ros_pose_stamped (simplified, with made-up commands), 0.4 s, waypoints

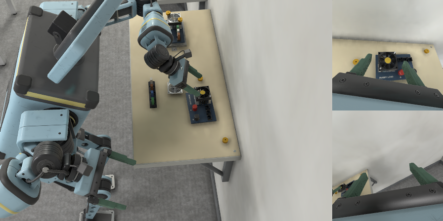R 289 -451 341, 85 -15 -51, -25 -96 -13, 110. L 547 56 95, 72 -14 -68, -20 -98 -1, 80. Base. Camera 386 -881 1272, 2 57 -82, 100 -8 -3
right_pose: {position: {x: 0.2892, y: -0.4511, z: 0.3414}, orientation: {x: 0.856, y: -0.141, z: 0.497, w: 0.006}}
right_gripper: {position: 0.1100}
left_pose: {position: {x: 0.5471, y: 0.0556, z: 0.0949}, orientation: {x: 0.911, y: -0.093, z: 0.399, w: 0.038}}
left_gripper: {position: 0.0799}
base: {forward: 0.0000, left: 0.0000, turn_left: 0.000}

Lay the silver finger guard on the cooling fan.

right_pose: {position: {x: 0.2891, y: -0.4511, z: 0.3416}, orientation: {x: 0.856, y: -0.141, z: 0.497, w: 0.006}}
left_pose: {position: {x: 0.5195, y: 0.0843, z: 0.1008}, orientation: {x: 0.854, y: -0.307, z: 0.396, w: 0.142}}
